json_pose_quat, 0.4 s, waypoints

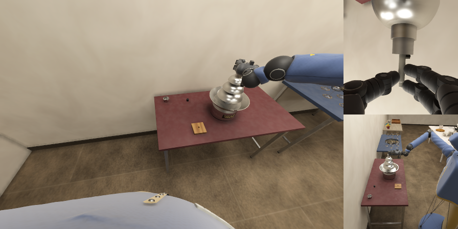R 932 -220 447, 98 -9 -16, 9 100 1, 4, tips 0 -13 176, 15 14 178, -15 13 178. Base. Camera 132 16 768, 64 19 -74, 28 -96 -1
{"arm": {"position": [0.932, -0.220, 0.447], "rotation": [0.646, 0.038, 0.762, -0.024], "gripper": 0.004, "thumb": [0.000, -0.013, 0.176], "index": [0.015, 0.014, 0.178], "middle": [-0.015, 0.013, 0.178]}, "base": [0.000, 0.000, 0.000]}

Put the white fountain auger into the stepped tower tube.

{"arm": {"position": [0.933, -0.219, 0.439], "gripper": 0.000, "thumb": [0.000, 0.003, 0.169], "index": [0.015, 0.002, 0.173], "middle": [-0.015, 0.001, 0.173]}}
